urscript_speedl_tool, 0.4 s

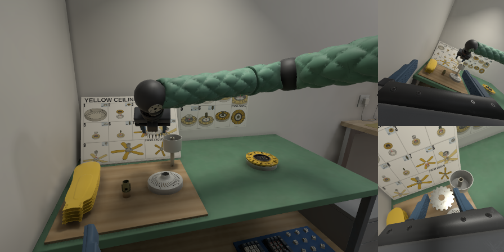R -119 228 705, -9 68 72, 99 0 12, 60. L -161 203 166, -37 -8 93, 92 -20 35, 110. Base. Camera 416, 1 29 96, 100 -3 0

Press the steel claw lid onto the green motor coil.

speedl(in_tool([0.153, 0.124, -0.120, 0.03, 0.00, -0.02]), a=5) # right
rq_move(151) # right
speedl(in_tool([0.000, 0.000, 0.000, 0.00, 0.00, 0.00]), a=5) # left
rq_move(0) # left
set_base([0.000, 0.000, 0.000])
